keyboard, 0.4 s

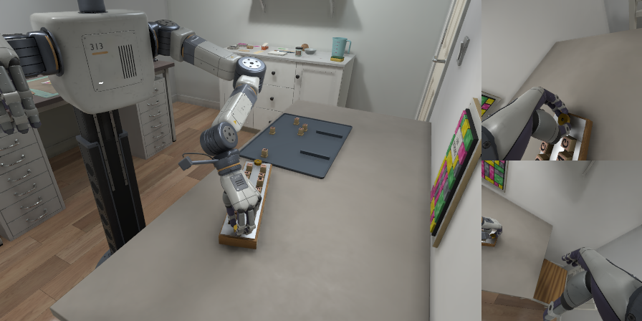R -348 173 446, 0 100 0, 73 0 -69, 96, tips 15 -12 123, 21 106 124, 4 106 125, -13 107 122, -28 104 102. L -5 520 567, 0 100 0, -56 0 83, 17, tips 16 -31 124, 24 -62 125, 6 -65 125, -10 -40 60, -21 -39 54. Base. Camera 1434, 0 50 86, 100 -1 0

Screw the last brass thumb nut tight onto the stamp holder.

L> d1 q7 z8 thumb 1 19 5 index 1 -11 2 middle 0 -11 3 ring 0 0 2
